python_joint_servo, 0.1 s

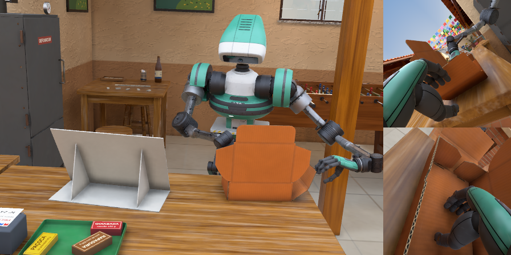R joints 61 4 -56 65 71 -71 -50, 512 115 797, 1 0 -100, -7 100 0, 53, tips 15 13 124, 21 80 125, 4 81 125, -12 81 121, -27 83 109. L joints 8 48 17 69 129 -96 -94, 420 403 856, 26 -67 -69, -22 66 -72, 48, tips 14 -16 124, 21 -78 125, 4 -78 125, -13 -79 122, -27 -81 110. Torso joints 222. Base. Camera 2090 284 1461, -93 -24 -26, -26 96 4
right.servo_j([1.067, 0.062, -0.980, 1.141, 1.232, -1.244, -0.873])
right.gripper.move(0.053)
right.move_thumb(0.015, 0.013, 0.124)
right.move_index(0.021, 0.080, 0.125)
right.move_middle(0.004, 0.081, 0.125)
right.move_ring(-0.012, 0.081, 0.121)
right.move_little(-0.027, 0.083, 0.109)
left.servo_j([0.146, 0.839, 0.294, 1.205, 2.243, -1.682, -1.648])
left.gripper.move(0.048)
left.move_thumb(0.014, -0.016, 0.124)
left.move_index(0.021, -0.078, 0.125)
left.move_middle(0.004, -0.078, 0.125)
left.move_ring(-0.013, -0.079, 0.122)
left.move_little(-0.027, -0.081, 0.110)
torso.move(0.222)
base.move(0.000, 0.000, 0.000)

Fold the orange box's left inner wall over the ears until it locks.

right.servo_j([1.049, 0.057, -0.981, 1.110, 1.239, -1.224, -0.910])
right.gripper.move(0.038)
right.move_thumb(0.013, 0.022, 0.124)
right.move_index(0.021, 0.080, 0.126)
right.move_middle(0.004, 0.080, 0.126)
right.move_ring(-0.012, 0.081, 0.122)
right.move_little(-0.027, 0.082, 0.109)
left.servo_j([0.165, 0.841, 0.281, 1.188, 2.238, -1.685, -1.649])
left.move_thumb(0.015, -0.015, 0.124)
left.move_middle(0.004, -0.079, 0.125)
torso.move(0.221)
